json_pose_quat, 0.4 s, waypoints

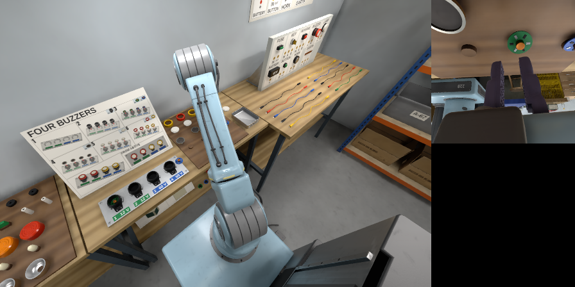R 509 -243 867, -36 -2 -93, 16 -99 -4, 18. Base. Camera -2 135 1467, 49 -41 -77, -65 -76 0
{"arm": {"position": [0.509, -0.243, 0.867], "rotation": [0.006, -0.980, -0.084, 0.182], "gripper": 0.018}, "base": [0.000, 0.000, 0.000]}

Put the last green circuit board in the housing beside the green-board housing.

{"arm": {"position": [0.506, -0.259, 0.852], "rotation": [0.004, -0.980, -0.084, 0.183]}}
